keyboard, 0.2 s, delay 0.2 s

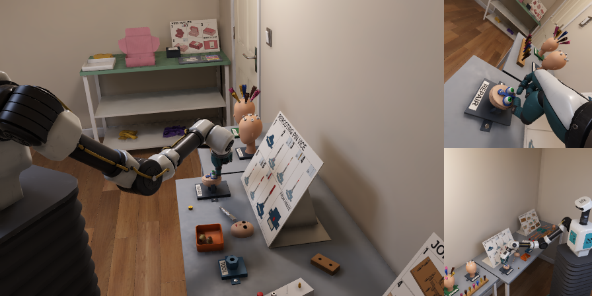R -41 703 1292, 1 99 11, -4 -11 99, 1, tips 18 34 106, 19 56 108, 7 45 62, -10 43 56, -22 42 51. Base. Camera 778, -2 42 91, 100 4 0

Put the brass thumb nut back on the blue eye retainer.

> a23 r2 s30 k1 q2 z12 index 0 1 0 middle 0 0 4 ring 0 -1 5 little 0 0 3
